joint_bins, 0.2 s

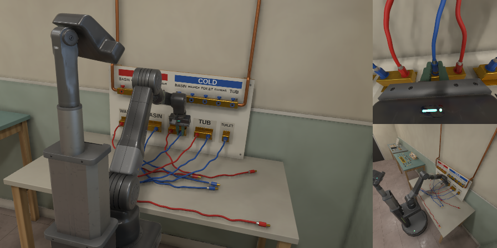R joints -2 48 60 -1 53 2, 751 -43 939, 33 0 -94, -1 100 0, 16. Torso joints 397. Base. Camera -701 -380 1531, 92 19 -34, 23 -97 6

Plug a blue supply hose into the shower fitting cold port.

128 131 123 128 131 128 0 128 128 128 128
